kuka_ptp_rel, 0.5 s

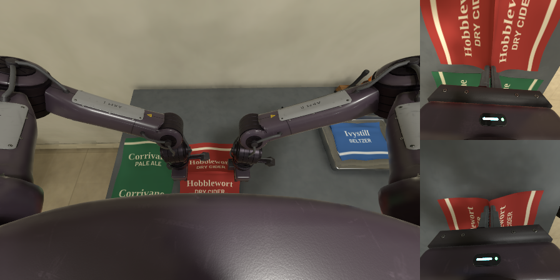R joints 85 29 -124 116 -59 -19 83, 318 -107 77, 0 0 -100, -100 0 0, 2. L joints 85 28 -123 116 -59 -19 84, 319 102 77, 0 0 -100, -100 0 0, 2. Torso joints 837. Base. Head 0 62. Camera 120 0 729, 47 0 -88, 0 -100 0

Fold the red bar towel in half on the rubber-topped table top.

R: PTP_REL {A1 6.51, A2 2.73, A3 4.86, A4 7.47, A5 -6.80, A6 5.22, A7 5.43}
R: GRIP(1.1)
L: PTP_REL {A1 6.42, A2 2.68, A3 4.89, A4 7.41, A5 -6.77, A6 5.22, A7 5.39}
L: GRIP(0.0)
